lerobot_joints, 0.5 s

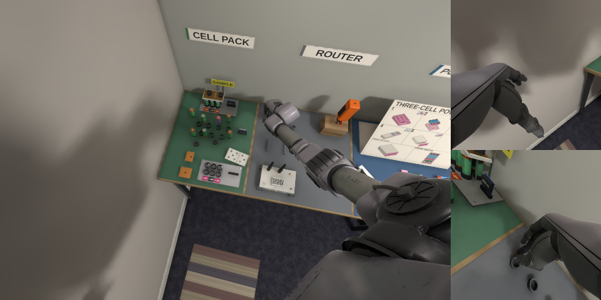R joints 13 22 43 5 -24 29, 468 -548 36, 0 0 -100, 85 -53 0, 24, tips 14 27 124, 22 66 126, 5 66 125, -11 40 66, -27 38 59. L joints -63 8 141 -16 -35 49, 196 293 269, 22 -20 -96, -89 -45 -11, 96, tips 15 12 123, 26 -105 124, 5 -106 125, -16 -106 122, -40 -102 103. Torso joints 675. Base. Camera 202 -37 960, 27 -24 -93, -66 -75 0
{"right_j1.pos": 13.4, "right_j2.pos": 22.1, "right_j3.pos": 42.7, "right_j4.pos": 5.0, "right_j5.pos": -24.5, "right_j6.pos": 29.2, "right_grip.pos": 25, "right_thumb_x.pos": 14.5, "right_thumb_y.pos": 26.9, "right_thumb_z.pos": 124.4, "right_index_x.pos": 22.2, "right_index_y.pos": 66.3, "right_index_z.pos": 125.5, "right_middle_x.pos": 5.0, "right_middle_y.pos": 66.1, "right_middle_z.pos": 125.1, "right_ring_x.pos": -11.3, "right_ring_y.pos": 39.9, "right_ring_z.pos": 65.9, "right_little_x.pos": -27.0, "right_little_y.pos": 37.6, "right_little_z.pos": 59.4, "left_j1.pos": -63.1, "left_j2.pos": 7.9, "left_j3.pos": 141.2, "left_j4.pos": -15.5, "left_j5.pos": -34.6, "left_j6.pos": 49.1, "left_grip.pos": 100, "left_thumb_x.pos": 15.0, "left_thumb_y.pos": 12.0, "left_thumb_z.pos": 123.1, "left_index_x.pos": 25.9, "left_index_y.pos": -105.4, "left_index_z.pos": 124.4, "left_middle_x.pos": 5.0, "left_middle_y.pos": -106.2, "left_middle_z.pos": 125.3, "left_ring_x.pos": -16.1, "left_ring_y.pos": -106.3, "left_ring_z.pos": 121.7, "left_little_x.pos": -39.7, "left_little_y.pos": -102.0, "left_little_z.pos": 103.2, "t1.pos": 674.9, "forward.pos": 0.0, "left.pos": 0.0, "turn_left.pos": 0.0}

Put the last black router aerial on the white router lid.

{"right_j1.pos": 13.4, "right_j2.pos": 22.0, "right_j3.pos": 42.6, "right_j4.pos": 4.8, "right_j5.pos": -24.5, "right_j6.pos": 29.4, "right_grip.pos": 11, "right_thumb_x.pos": 15.1, "right_thumb_y.pos": 34.1, "right_thumb_z.pos": 124.4, "right_index_x.pos": 20.9, "right_index_y.pos": 57.5, "right_index_z.pos": 125.7, "right_middle_x.pos": 5.0, "right_middle_y.pos": 59.5, "right_middle_z.pos": 125.1, "right_ring_x.pos": -11.3, "right_ring_y.pos": 39.9, "right_ring_z.pos": 66.0, "right_little_x.pos": -27.2, "right_little_y.pos": 37.9, "right_little_z.pos": 59.1, "left_j1.pos": -63.1, "left_j2.pos": 7.9, "left_j3.pos": 141.2, "left_j4.pos": -15.5, "left_j5.pos": -34.6, "left_j6.pos": 49.2, "left_grip.pos": 100, "left_thumb_x.pos": 15.0, "left_thumb_y.pos": 11.9, "left_thumb_z.pos": 123.1, "left_index_x.pos": 25.9, "left_index_y.pos": -105.4, "left_index_z.pos": 124.4, "left_middle_x.pos": 5.0, "left_middle_y.pos": -106.2, "left_middle_z.pos": 125.3, "left_ring_x.pos": -16.1, "left_ring_y.pos": -106.3, "left_ring_z.pos": 121.7, "left_little_x.pos": -39.7, "left_little_y.pos": -102.0, "left_little_z.pos": 103.2, "t1.pos": 674.9, "forward.pos": -0.1, "left.pos": 0.0, "turn_left.pos": 0.0}
